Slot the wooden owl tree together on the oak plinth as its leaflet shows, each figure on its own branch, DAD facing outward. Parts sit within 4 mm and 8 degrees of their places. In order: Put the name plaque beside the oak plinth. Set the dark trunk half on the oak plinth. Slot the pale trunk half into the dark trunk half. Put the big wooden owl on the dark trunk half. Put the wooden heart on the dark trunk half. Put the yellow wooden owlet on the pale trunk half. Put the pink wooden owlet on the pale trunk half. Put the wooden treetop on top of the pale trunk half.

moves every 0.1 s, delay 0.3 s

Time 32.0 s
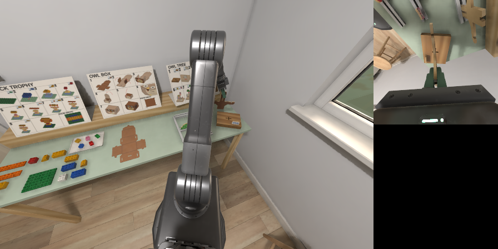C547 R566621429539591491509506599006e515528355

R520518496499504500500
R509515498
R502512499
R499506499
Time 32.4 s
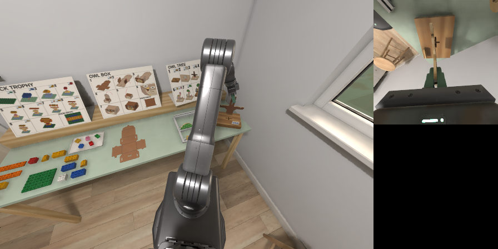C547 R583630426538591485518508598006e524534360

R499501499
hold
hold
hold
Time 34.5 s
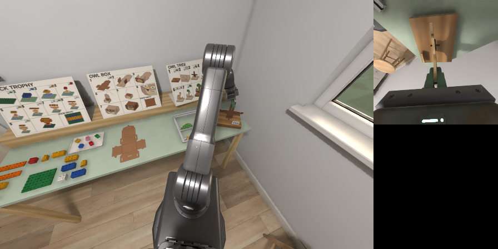C547 R584640426538591484519509598006e526539365

R499501499
R499501500
R500500501
R500500502
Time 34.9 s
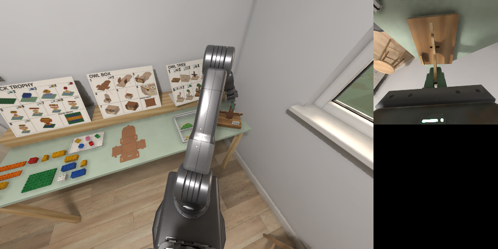C547 R584642426538591485519508598006e527540365

R500501501501500500500
R499501497504500499500
R499502494506500499500
R499501495505500499500
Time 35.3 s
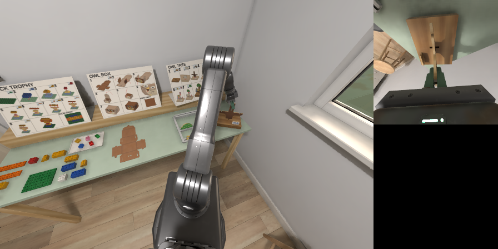C547 R584643427538591484519509598006e527541366

hold
hold
hold
R499500498502500500500
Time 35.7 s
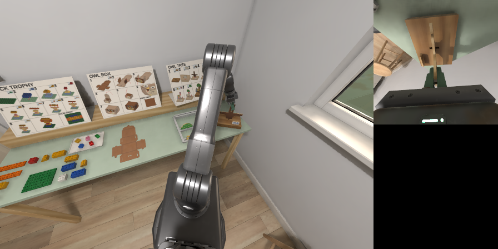C547 R584644425539591490519503598006e527538364

R498502497503500499500
R499505497
R499507498501500500524
hold
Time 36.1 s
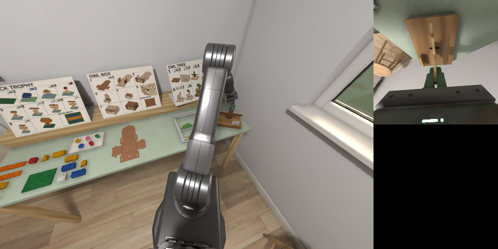C547 R584644425539591490519502598006e527538363

R499501499500500500500
hold
hold
hold
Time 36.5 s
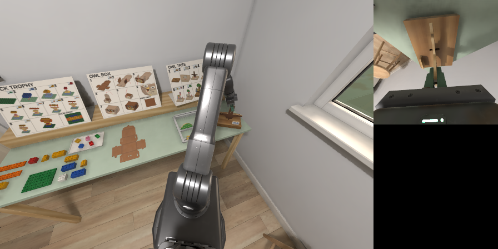C547 R584646425540591492519500598011e527538363

R500497499
R500490499
R500481499
R499473499
R498468500
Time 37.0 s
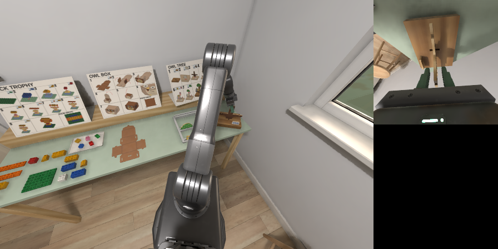C547 R584646425540591492519500598030e527538364

R492469505500497500500
R484472511500494500500
R473476519500491500500
R466478525500488499500
